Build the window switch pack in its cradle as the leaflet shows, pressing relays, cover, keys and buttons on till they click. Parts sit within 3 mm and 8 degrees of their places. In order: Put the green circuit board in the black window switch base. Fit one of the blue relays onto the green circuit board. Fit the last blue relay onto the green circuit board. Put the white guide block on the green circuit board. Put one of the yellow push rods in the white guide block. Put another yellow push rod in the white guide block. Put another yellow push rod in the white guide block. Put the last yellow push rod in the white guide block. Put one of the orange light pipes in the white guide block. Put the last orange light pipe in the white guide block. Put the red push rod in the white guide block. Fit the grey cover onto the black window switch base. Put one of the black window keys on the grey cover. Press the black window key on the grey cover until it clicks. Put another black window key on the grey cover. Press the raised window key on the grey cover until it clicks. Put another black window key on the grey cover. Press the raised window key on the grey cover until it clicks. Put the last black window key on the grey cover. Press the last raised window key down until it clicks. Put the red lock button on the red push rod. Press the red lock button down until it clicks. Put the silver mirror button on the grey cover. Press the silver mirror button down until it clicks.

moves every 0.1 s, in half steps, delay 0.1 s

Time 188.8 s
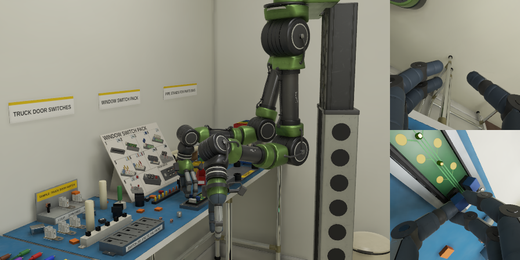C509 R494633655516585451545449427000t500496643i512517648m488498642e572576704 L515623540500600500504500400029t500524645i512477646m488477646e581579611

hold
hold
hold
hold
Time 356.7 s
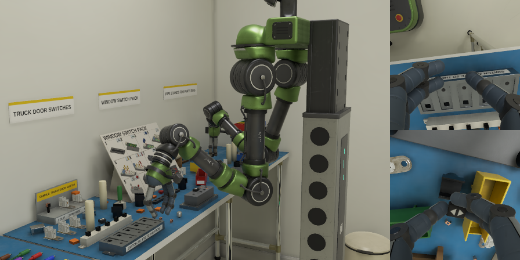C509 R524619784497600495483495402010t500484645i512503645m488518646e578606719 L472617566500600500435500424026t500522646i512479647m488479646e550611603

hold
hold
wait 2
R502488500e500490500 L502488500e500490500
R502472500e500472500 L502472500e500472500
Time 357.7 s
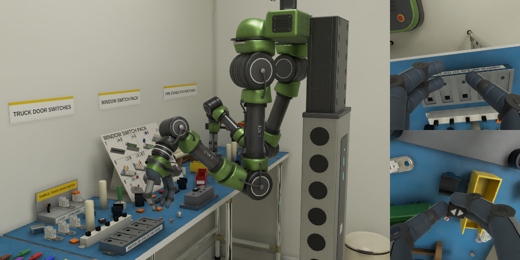C509 R524613783497600495483494402010t500484645i512503645m488518646e578600719 L472610566500600500435500424026t500522646i512479647m488479646e549605602

R502466500e505462497 L500466500e504460501
hold
hold
hold
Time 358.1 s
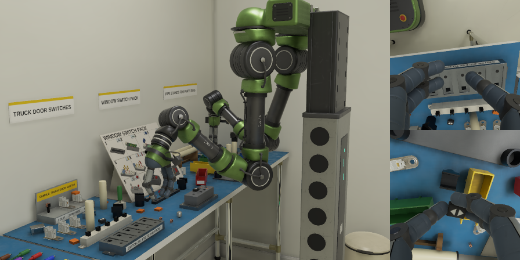C509 R524606783497600495483494402010t500484645i512503645m488518646e578592719 L472603566500600500435500424026t500522646i512479647m488479646e550597603

hold
hold
B500503500
Rt500504499 B500510500
R501498496 B499520501
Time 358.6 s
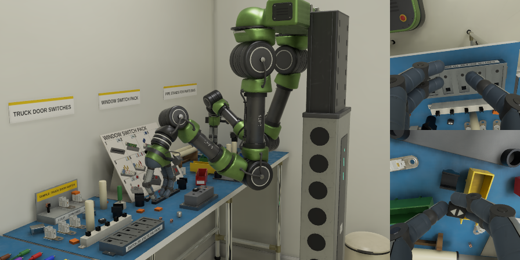C509 R524606783497600495483494402010t500484645i512503645m488518646e578592719 L472603566500600500435500424026t500522646i512479647m488479646e549597602

B498532501
R497494491502500500500 B498542502
B498550502
B498556502
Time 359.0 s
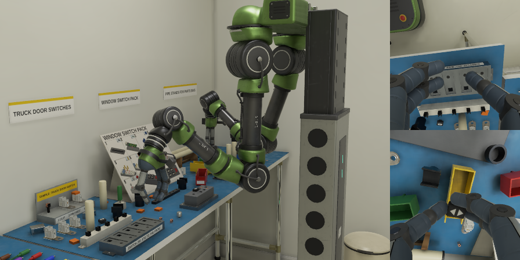C509 R518606772497600494483494402011t500483645i512503645m488518646e572592707 L467603554500600500435500424026t500522646i512479647m488479646e544597591

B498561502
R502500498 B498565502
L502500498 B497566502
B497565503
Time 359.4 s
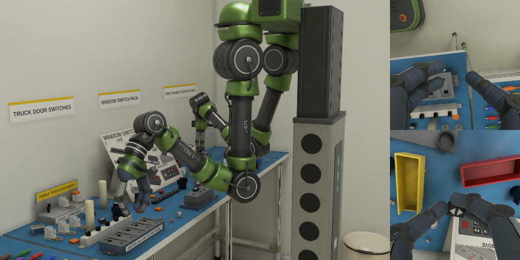C509 R507606751497600495484494401010t500483645i512503644m488518646e560592684 L457603533500600500436500424026t500522646i512479647m488479646e532597567

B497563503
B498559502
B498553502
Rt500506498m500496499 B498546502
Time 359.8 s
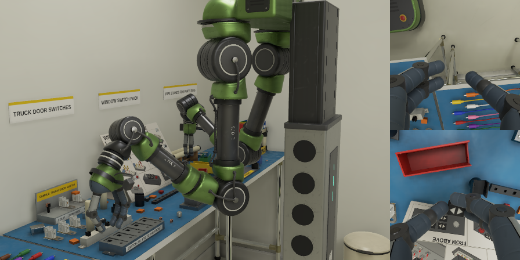C509 R492606721497600495485495401008t500484645i512503644m488516645e548592658 L444603503500600501436500423026t500522646i512479647m488479646e521597542

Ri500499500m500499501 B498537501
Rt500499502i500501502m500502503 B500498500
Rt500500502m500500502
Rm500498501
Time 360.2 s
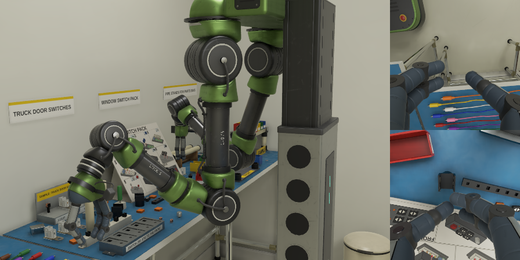C509 R485605707498600496485496401001t500489643i512503645m488512645e542592647 L437605488501600502436502423026t500522646i512479647m488479646e515597530

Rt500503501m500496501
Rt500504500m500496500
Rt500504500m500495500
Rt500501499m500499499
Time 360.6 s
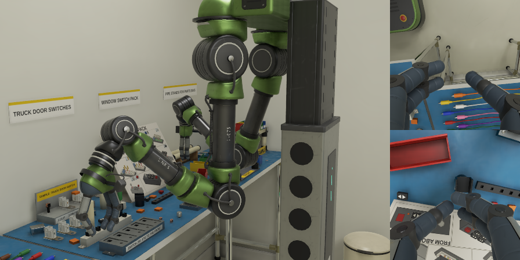C509 R489607716496600494485493401000t500490645i512504646m488510647e544592650 L441602497499600499436499423026t500522646i512479647m488479646e517597533

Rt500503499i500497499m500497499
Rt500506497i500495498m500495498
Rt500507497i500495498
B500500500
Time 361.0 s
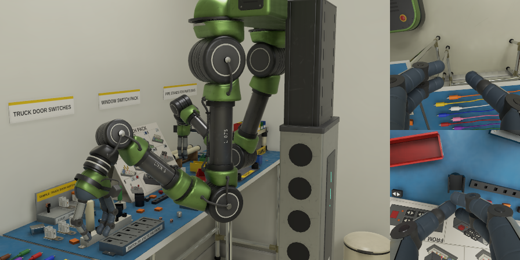C509 R488606712497600495485495401000t500493644i512503646m488506646e543592649 L440603494500600500436500423026t500522646i512479647m488479646e517597532

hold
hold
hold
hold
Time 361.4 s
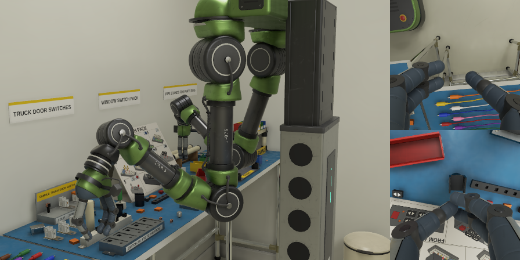C509 R488606713497600495485495401000t500495644i512503646m488504645e543592649 L440603494500600500436500423026t500522646i512479647m488479646e517597532

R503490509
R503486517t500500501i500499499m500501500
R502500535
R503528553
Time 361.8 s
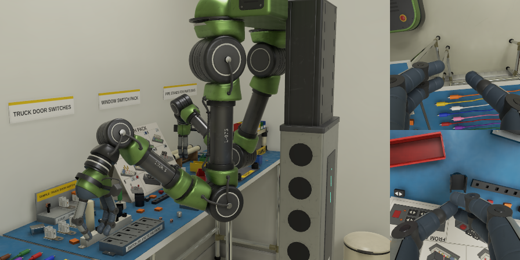C509 R488605714497600495485495401000t500495644i512503646m488504645e542592650 L440603494500600500436500423026t500522646i512479647m488479646e517597532

R504556574500498500500t500496500i500504500m500504500
R504572586t500488500i500513501m500512501
R505580592t500483501i500519501m500517501
R504584594502498500500t500485501
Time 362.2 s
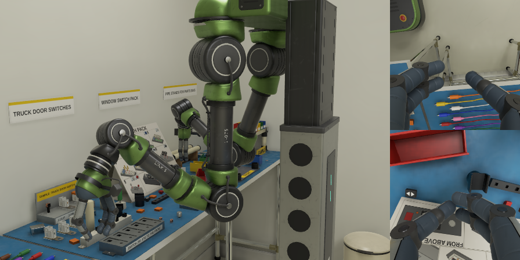C509 R488613725497600494486494401000t500490645i512507646m488509646e542591655 L440603494500600500436500423026t500522646i512479647m488479646e517597532

R505582592i500510500
R504576586502498502500m500504500
R503560567502498502500
R502542547
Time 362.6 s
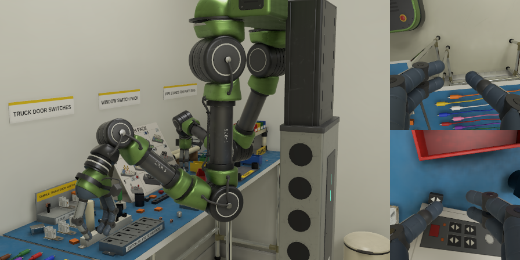C509 R489627742498600494487494401030t500476646i512522647m488522647e540588662 L440603494500600500436500423026t500522646i512479647m488479646e517597532

R502522527
hold
hold
hold
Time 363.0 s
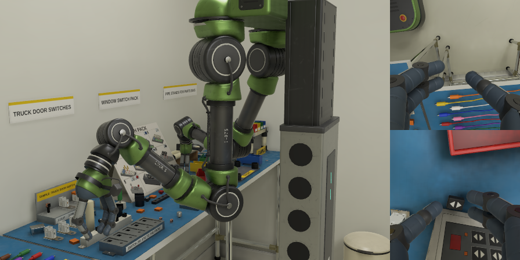C509 R489633748497600494487494401031t500475646i512523647m488523647e539586665 L440603494500600500436500423026t500522646i512479647m488479646e517597532

R500510498
R500520498
R500526498
R500524500
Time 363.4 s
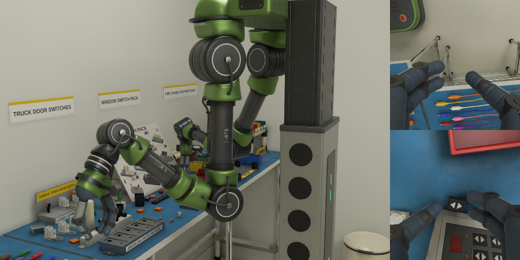C509 R489635748497600495487494401031t500475646i512523647m488523647e540586665 L440603494500600500436500423026t500522646i512479647m488479646e517597532

R500516500
hold
hold
hold
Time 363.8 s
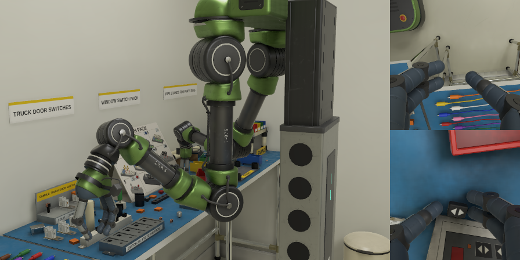C509 R488638749497600495487495401031t500476646i512523647m488523647e540586665 L440603494500600500436500423026t500522646i512479647m488479646e517597532

R500498498500502500500
Rt500505500i500496500m500496500
Rt500506500i500495500m500495500
Rt500506500i500495500
Rt500506500i500495500m500495500
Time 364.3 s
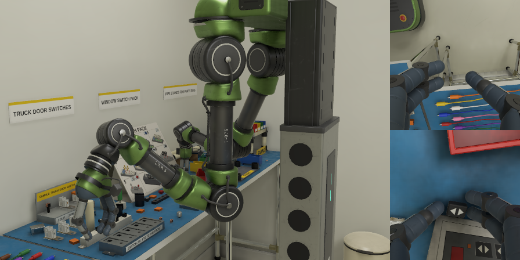C509 R488638748497600495486495401025t500479646i512520647m488521647e539586665 L440603494500600500436500423026t500522646i512479647m488479646e517597532

Rt500506500i500495500m500495500
Rt500501500i500495500m500499500
R502500498t500500499i500495500m500500499
Ri500495500m500500499
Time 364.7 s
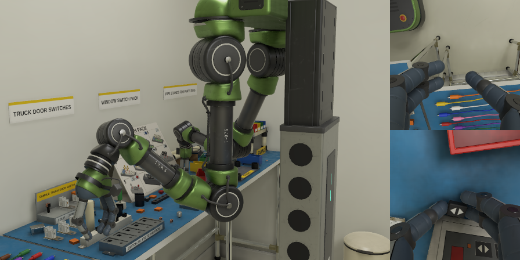C509 R488638748497600495486494401017t500483646i512515647m488519647e539586665 L440603494500600500436500423026t500522646i512479647m488479646e517597532

Ri500495500
Ri500495500
R500498498i500495500
Ri500495500
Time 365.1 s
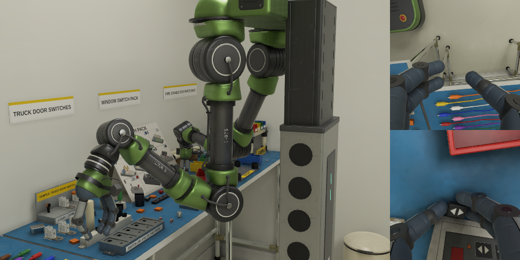C509 R488639748497600495486494401016t500482646i512509647m488520647e540586665 L440603494500600500436500423026t500522646i512479647m488479646e517597532

Rt500504499i500498499m500497499
Rt500507497i500497497m500494498
R502496498t500510497i500496497m500492498
R503482492
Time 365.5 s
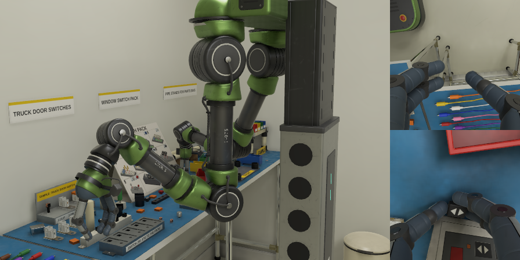C509 R488638748497600495486494401012t500483645i512505646m488520646e539586665 L440603494500600500436500423026t500522646i512479647m488479646e517597532

R505466485m500491497
R508450467i500497499m500489497
R511442449
R516434428t500507497
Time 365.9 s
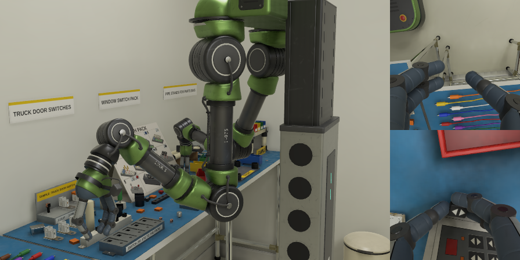C509 R489634746497600495486495401010t500485645i512504645m488520647e540587663 L440603494500600500436500423026t500522646i512479647m488479646e517597532

R519430410
R521434396
R523444388498502498500
R526460383
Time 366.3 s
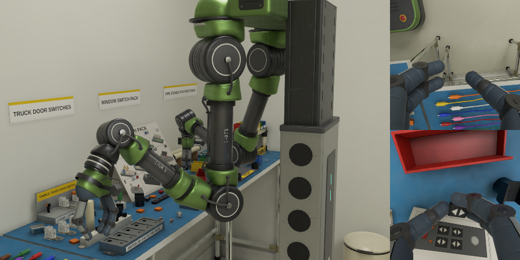C509 R491623734497600495487495401010t500485645i512504645m488520647e545592654 L440603494500600500436500423026t500522646i512479647m488479646e517597532

R526474379
R527486377498502500500
R527492375
R527498375
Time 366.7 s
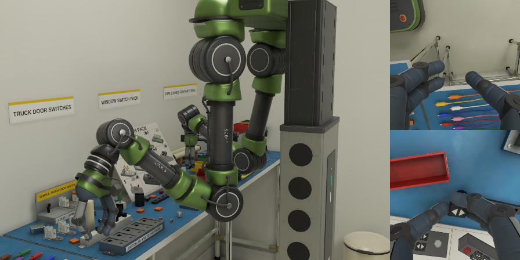C509 R495616713497600495486495401010t500485645i512504645m488520647e552596642 L440603494500600500436500423026t500522646i512479647m488479646e517597532

R527500375
R525502374498502500500
R525502374
R527502377
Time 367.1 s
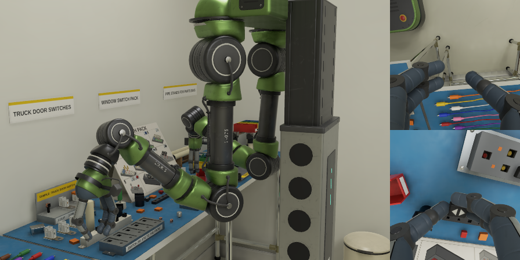C509 R500616688497600495485495401010t500485645i512504645m488520647e564597631 L440603494500600500436500423026t500522646i512479647m488479646e517597532

R526502383i500499500m500489496
R523504396498502500500
R518508416
R514516441
